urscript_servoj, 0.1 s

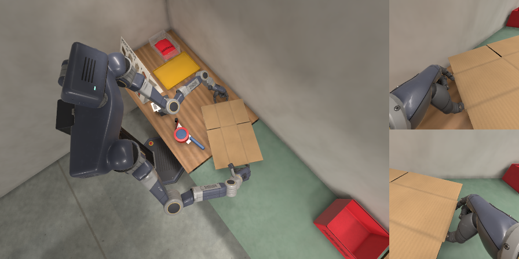R joints 55 51 -78 53 90 -41 -12, 609 -290 116, 1 50 -87, 100 -1 0, 43, tips 15 8 124, 16 87 126, 6 43 74, -10 40 66, -21 39 60. L joints -25 44 75 63 3 -69 -39, 609 182 115, 1 -49 -87, -100 -1 0, 43, tips 13 -7 124, 15 -87 125, 6 -43 74, -10 -40 66, -21 -39 59. Torso joints 701. Base. Camera 349 -403 1266, 3 34 -94, 98 -19 -4
servoj([0.9631, 0.8972, -1.3599, 0.9251, 1.5716, -0.7223, -0.2112]) # right
rq_move(142) # right
set_thumb([0.015, 0.008, 0.124]) # right
set_index([0.016, 0.087, 0.126]) # right
set_middle([0.006, 0.043, 0.074]) # right
set_ring([-0.010, 0.040, 0.066]) # right
set_little([-0.021, 0.039, 0.060]) # right
servoj([-0.4292, 0.7730, 1.3139, 1.1081, 0.0545, -1.1965, -0.6801]) # left
rq_move(140) # left
set_thumb([0.013, -0.007, 0.124]) # left
set_index([0.015, -0.087, 0.125]) # left
set_middle([0.006, -0.043, 0.074]) # left
set_ring([-0.010, -0.040, 0.066]) # left
set_little([-0.021, -0.039, 0.059]) # left
set_torso([0.701])
set_base([0.000, 0.000, 0.0000])

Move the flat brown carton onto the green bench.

servoj([0.9583, 0.8975, -1.3577, 0.9239, 1.5760, -0.7278, -0.2179]) # right
rq_move(145) # right
set_thumb([0.018, 0.008, 0.124]) # right
set_index([0.017, 0.085, 0.126]) # right
servoj([-0.4426, 0.7740, 1.3139, 1.1010, 0.0622, -1.1902, -0.6756]) # left
rq_move(179) # left
set_thumb([0.018, -0.010, 0.124]) # left
set_index([0.018, -0.084, 0.126]) # left
set_ring([-0.010, -0.041, 0.065]) # left
set_base([0.000, 0.000, -0.0001])
